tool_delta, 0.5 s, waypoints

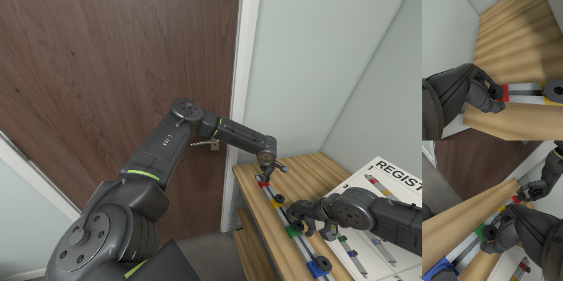R 284 490 218, 9 98 -18, -43 20 88, 29, tips 13 10 104, 13 68 105, 5 36 62, -8 33 55, -18 33 50. L 241 491 416, -13 98 -15, -68 -20 -70, 30, tips 13 -10 105, 13 -68 106, 6 -37 62, -8 -34 55, -18 -32 50. Base. Camera 548, 0 57 82, 100 0 0

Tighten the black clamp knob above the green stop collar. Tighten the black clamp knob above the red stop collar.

R501500500499475371497t500503500i500497500m500500500r500500499l500500499 L500500499501525371497t500497500i500502500m499500499r500500499l500500500 B500500500
